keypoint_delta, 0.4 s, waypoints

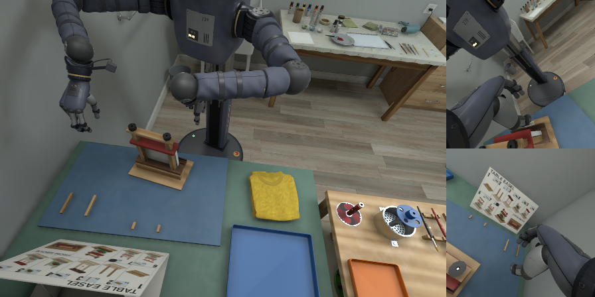R -405 560 516, 0 100 0, -20 0 -98, 46, tips 15 16 124, 24 77 126, 6 77 125, -10 40 66, -21 39 59. L -50 556 567, 0 100 0, -11 0 -99, 46, tips 15 -16 125, 24 -77 125, 6 -78 125, -9 -40 66, -21 -39 59. Base. Camera 922, 5 80 60, 100 -6 0

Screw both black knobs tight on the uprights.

R502499501500500505499500496t501499500m500500500l499500500 L500500500500500495501500504t500500500i501499500m500499500r500500500l500501500
